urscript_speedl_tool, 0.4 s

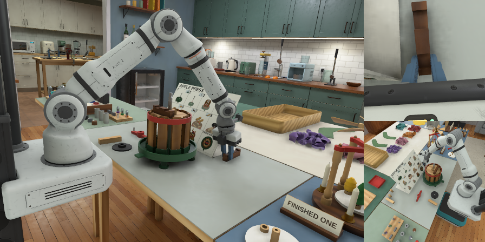R 222 407 977, 18 96 19, 73 -1 -68, 21. Base. Camera 428, 2 26 96, 100 -7 0

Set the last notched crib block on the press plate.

speedl(in_tool([0.010, 0.000, -0.033, 0.00, 0.00, 0.00]), a=5)
rq_move(229)
set_base([0.000, 0.000, 0.000])
